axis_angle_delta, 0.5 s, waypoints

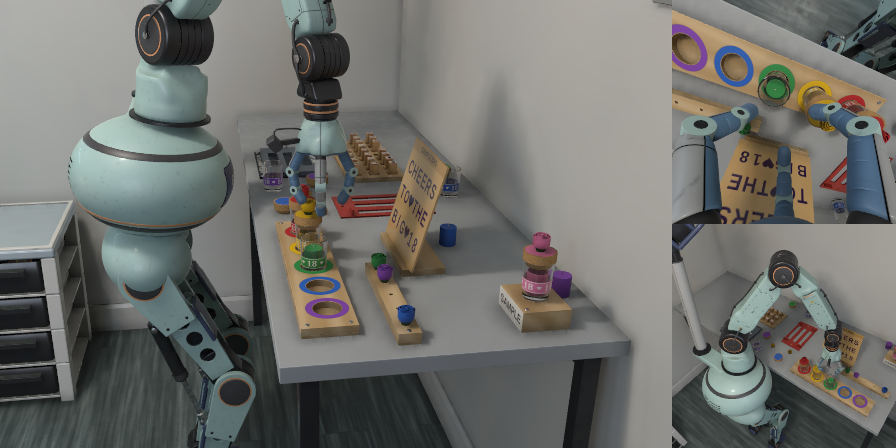R 227 -336 133, 1 -1 -100, 17 99 -1, 65, tips 0 -41 146, 35 20 147, -35 20 147. Base. Camera 41 -1600 594, 15 92 -37, 99 -16 1

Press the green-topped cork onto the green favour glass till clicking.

position: 10.3 13.9 1.6; rotation: 0.07 0.00 1.00 7.3; gripper: 7.0; thumb: 0.0 -0.2 0.0; index: 0.2 0.1 0.0; middle: -0.2 0.1 0.0
base: 0.0 0.0 0.0
